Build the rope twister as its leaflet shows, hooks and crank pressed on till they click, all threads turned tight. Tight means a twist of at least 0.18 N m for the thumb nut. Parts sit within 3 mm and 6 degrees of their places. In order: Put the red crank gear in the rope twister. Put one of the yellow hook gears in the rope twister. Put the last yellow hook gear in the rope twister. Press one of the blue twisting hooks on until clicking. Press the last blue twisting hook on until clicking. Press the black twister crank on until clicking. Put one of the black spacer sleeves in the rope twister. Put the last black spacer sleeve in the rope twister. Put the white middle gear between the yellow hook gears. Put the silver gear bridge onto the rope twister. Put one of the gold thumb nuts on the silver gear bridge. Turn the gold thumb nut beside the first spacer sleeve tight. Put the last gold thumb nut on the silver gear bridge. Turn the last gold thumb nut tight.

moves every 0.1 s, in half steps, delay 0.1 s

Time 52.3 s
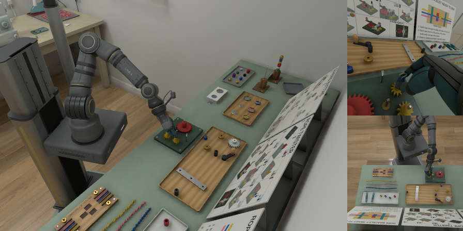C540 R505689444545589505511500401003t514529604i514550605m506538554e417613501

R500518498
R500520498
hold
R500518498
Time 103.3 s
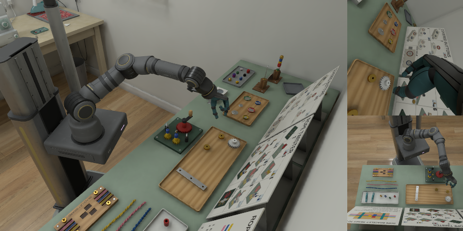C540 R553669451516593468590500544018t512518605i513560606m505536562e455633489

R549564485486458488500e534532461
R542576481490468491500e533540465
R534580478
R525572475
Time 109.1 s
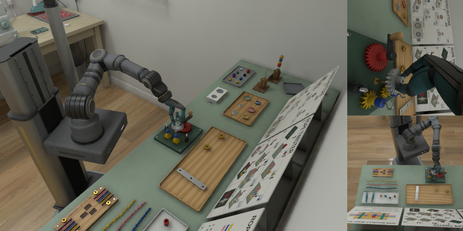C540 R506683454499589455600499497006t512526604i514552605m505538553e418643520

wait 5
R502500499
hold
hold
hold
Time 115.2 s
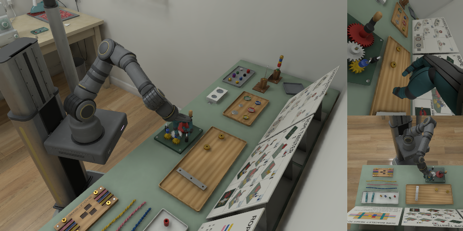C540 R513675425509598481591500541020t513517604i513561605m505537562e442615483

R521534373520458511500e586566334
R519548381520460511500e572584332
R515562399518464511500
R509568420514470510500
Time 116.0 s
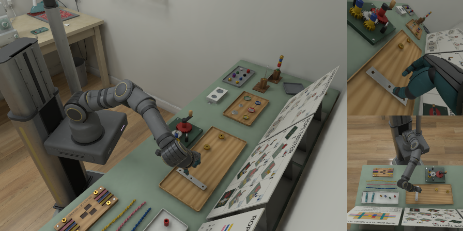C540 R518689396501600501568499573020t513517604i513561605m505537562e461635440

R500504498
hold
hold
R500502500
R501512502
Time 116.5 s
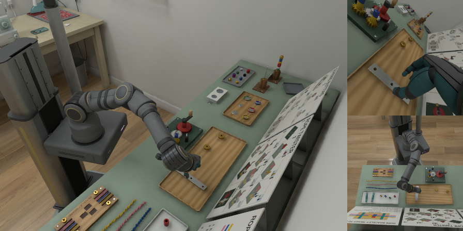C540 R519692396501600502568498573020t513517604i513561605m505537562e461636439

R503526503
R503540503
R501546502
R500544500
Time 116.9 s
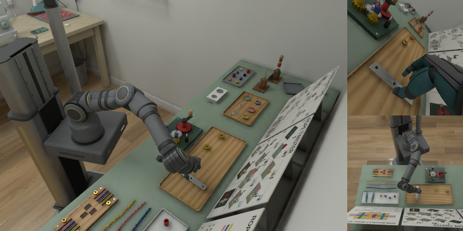C540 R519696396501600502568498573020t513517604i513561605m505537562e462637439

R500536500
hold
R500510500
R500504500
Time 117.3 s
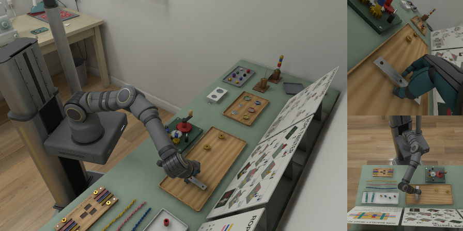C540 R519701396501600501568498573020t513517604i513561605m505537562e463639439

Rt500503500i500497500
Rt500505500i500495500
Ri500495500
Rt500505500i500495500
Rt500505500i500495500
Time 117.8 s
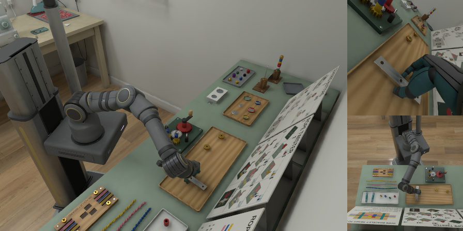C540 R519701396501600501568499573016t513518605i513557605m505537562e463639439

Rt500506500i500495500
Rt500507500i500494500
Rt500508500i500494500
Rt500506499i500499499
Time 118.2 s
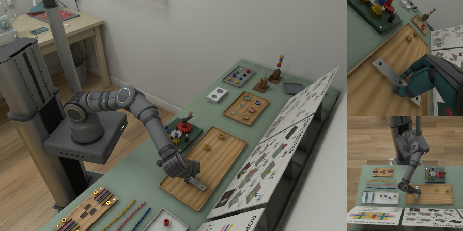C540 R519701396501600501568499573013t513519605i513552606m505537562e463639439

Rt501508498i501495498
Rt501512497i502491497m500500498
Rt501515496i502489497m500500497
hold
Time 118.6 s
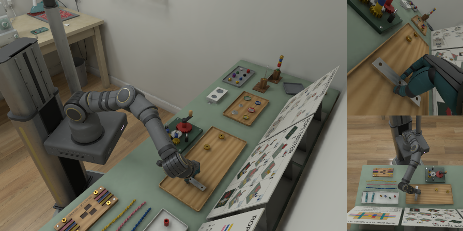C540 R519701396501600501568499573011t513520605i513550605m505537562e463639439

Rm500500497
hold
Rm500500497
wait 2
R501486502m500500498e501498504
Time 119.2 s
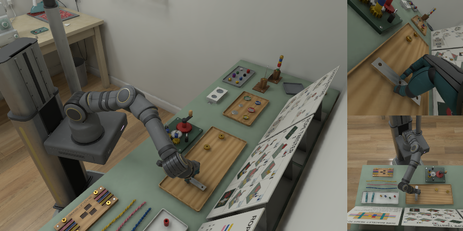C540 R519701396501600501568499573011t513521605i514550606m506537556e463639439

R501464504e498488508
R499430512e494472517
R494404523t502513497m500500498
R489390547500498500500
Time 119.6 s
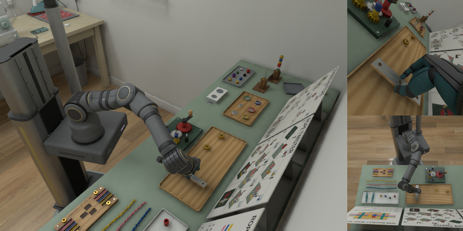C540 R519695397501600501568498573010t512521605i514551606m506537554e463638440

R484390572
R479400596
R476416614500496500500e461426600
R473434625e451432605
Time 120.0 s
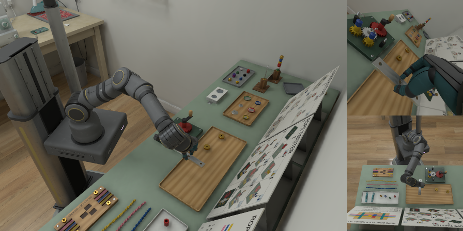C540 R516678409501600501568498574010t513521605i514551606m506537553e459627450

R471452633500496502500e443440606
R470472639500496502500e434444601
R470490641e428450593
R471514637501496502500e428462583
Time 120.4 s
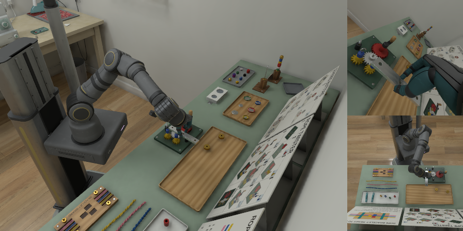C540 R512670430501600500566499575010t513521605i514551606m506537553e450616467

R472534629501496502500e435474573
R477554603
R483564576500496502500
R491564545
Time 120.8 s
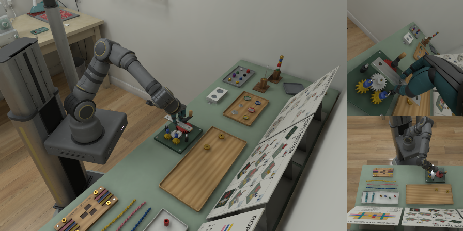C540 R507676450501600500565499576010t513521605i514551606m506537553e439611479

R496556524
R498536508
R500518502
hold
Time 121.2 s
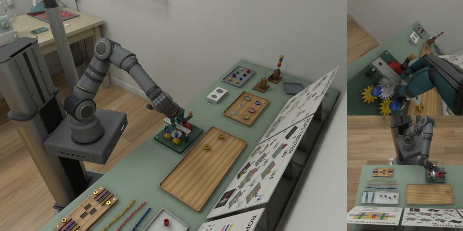C540 R507685454500600500564500577010t513521605i514551606m506537553e438611482

hold
R500500498
hold
R499502496
R497506495502498499500
R497510495
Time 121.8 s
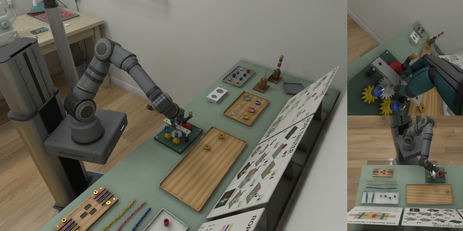C540 R507685454500600500564500577010t513521605i514551606m506537553e439612482

R499512498
R500514500502500499500
R500514500
R500514498e509508504
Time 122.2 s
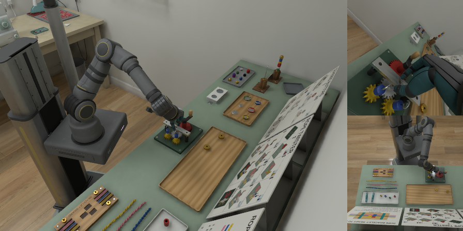C540 R506687454501600501563498578010t513521605i514551606m506537553e440612482

R500514498
R500516498
R500514500
R500514500
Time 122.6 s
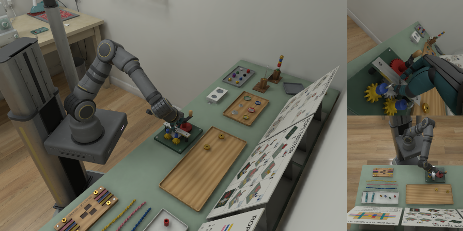C540 R506690454501600502563498577010t513521605i514551606m506537553e441613482

R500514500
R500512498
R499508498
hold
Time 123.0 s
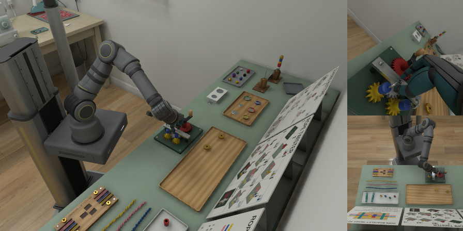C540 R506692454501600502563498577010t513521605i514551606m506537553e442614482

hold
R500502498
hold
Rt502510498i501491497
Rt500504499i500496499
Rt500499500i500501500
Rt500499500i500501500
Rt500498500i500502500
Rt500498500i500502500
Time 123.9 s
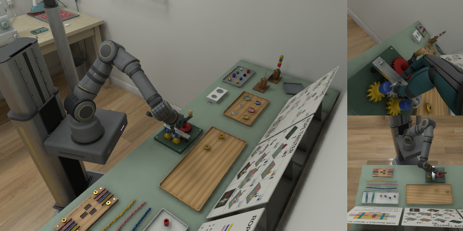C540 R506692454501600502563498577013t513520605i513553606m506537553e442614482

Rt500495500i500506500m500500501
Rt500496500i500507500m500500503
Rt500499500m500499506
Rt500502500m500499506
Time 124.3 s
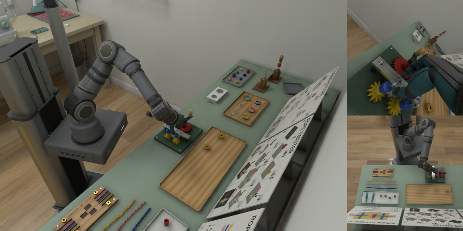C540 R506692454501600502563498577020t513516605i513559606m506537555e442614482

R500498498m500500505
R500482498m500500504
R500462498
R510434494500506500500e477484501
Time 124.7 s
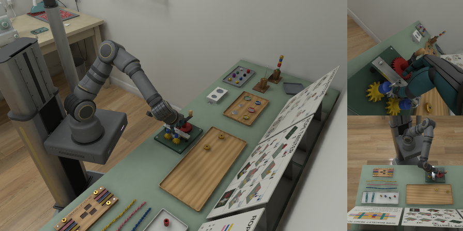C540 R506691454501600502563498577018t513518605i513561606m506536562e442614482

R520414486500516500500t500499500e477486501
R541410475500528500500t500497500i500503500
R560418463500538502500
R575438453500546502500
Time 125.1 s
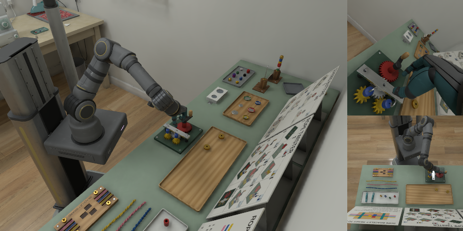C540 R510678452501600501570498571020t513516605i513562606m506536562e439611482

R582460450500548502500
R585486449500550500500e549536493
R585506449500550500500e555544495
R585532449498550500500
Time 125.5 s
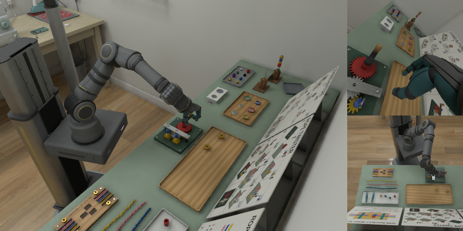C540 R523672444500600501587499550022t513515605i513564606m506536562e444615480

R582552452498548500500
R565572460498540500500
R548580471500532498500
R527576482500520498500
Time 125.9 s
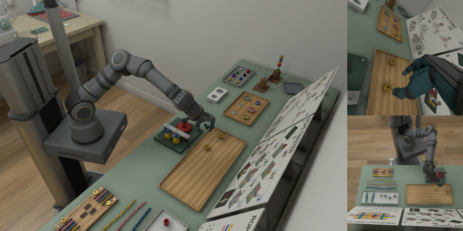C540 R536680437499600500596501527022t513515605i513564606m506536562e453623479

R515562491e519530505
R505540495e511520505
R500522498
hold
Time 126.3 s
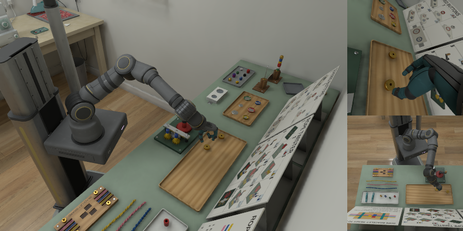C540 R538690436500600500598500521022t513515605i513564606m506536562e457628479

hold
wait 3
R502510500
R501524502
R501540502
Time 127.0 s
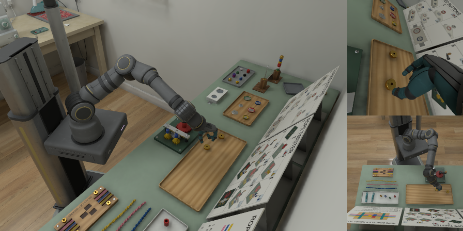C540 R538691436500600500598500521022t513515605i513564606m506536562e457629479

R502546500500502500500
R500544500
R500536498
R500522498
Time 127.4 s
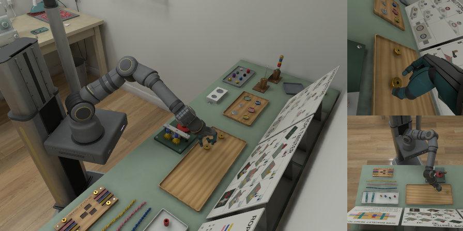C540 R538697436500600500598500520022t513515605i513564606m506536562e458631479

hold
hold
Rt500504500i500495500
Rt500507500i500493500
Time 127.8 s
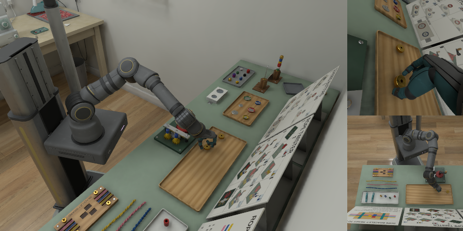C540 R539700436500600500598500520022t513515605i513564606m506536562e459632479

Ri500493500
Rt500506499i500492499
Rt500501499i500496499
Rt500505499i500494498
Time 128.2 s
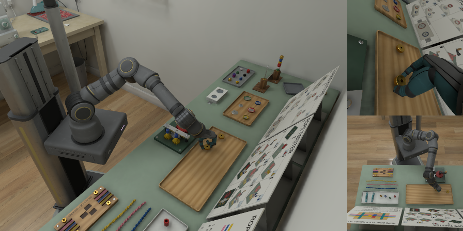C540 R539700436500600500598500520013t513521605i513557606m506536562e459632479

Rt500510498i501490497m500500498
Rt501513497i502489497m500500497
hold
Rm500500497
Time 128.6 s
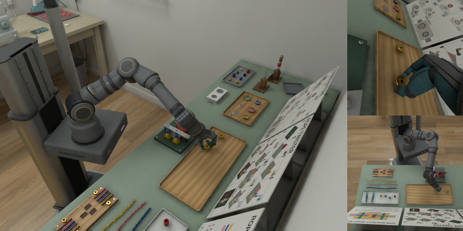C540 R539700436500600500598500520012t513521604i513555605m506536561e459632479

Ri501489497
Rm500500497
hold
hold
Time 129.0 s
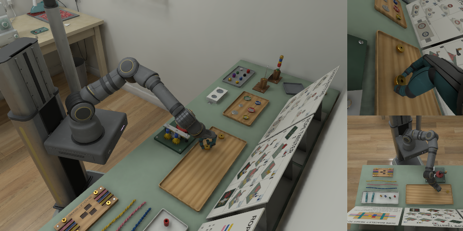C540 R539700436500600500598500520012t513522604i513555605m506536557e459632479

R498482500500502500500m500500497
R493466502500506500500
R480446507500518500500e472474532
R463438516500532500500e455466551
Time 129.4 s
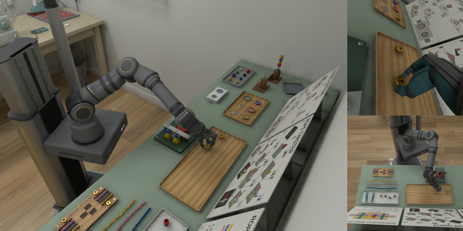C540 R538698436500600500598500519012t513522604i513555605m506536554e458631479

R448438520500542500500m500501499e439464565
R440442525502546500500e429464569
R436450526502546500500e428474569
R436456526502546500500e429484571
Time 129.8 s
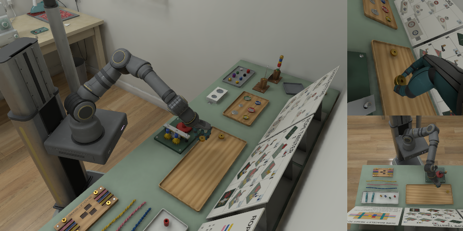C540 R531689439501600500600499499012t513522604i513555605m506537553e450625488

R436468526500548500500
R439478524500546500500
R452496519500540500500
R466510514501530502500
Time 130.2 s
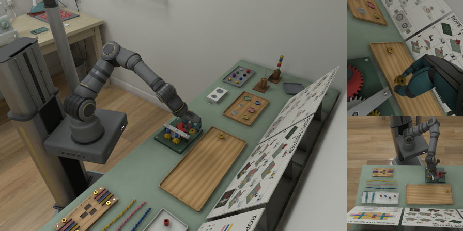C540 R521683443501600501596499474012t513522604i513555605m506537553e438623499

R482514506500520502500
R491512502
hold
hold
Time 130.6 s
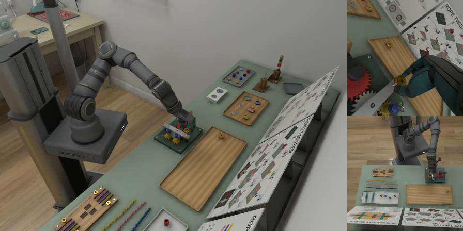C540 R517684445501600501592499460012t513522604i513555605m506537553e434626505

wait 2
R500500498
R501504496
R501508496502500499500
R501512496
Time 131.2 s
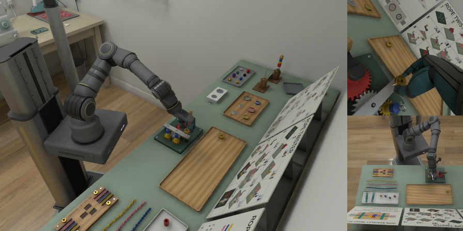C540 R517685445501600500592499460012t513522604i513555605m506537553e434626505

R501512496
R500512498
R500512498
R500512498
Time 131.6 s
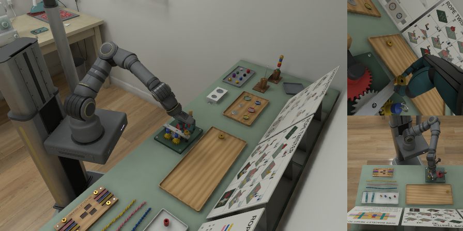C540 R517687445501600501592499460012t513522604i513555605m506537553e435626504

R500510498
hold
hold
R500502498
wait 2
R500502498500514500500
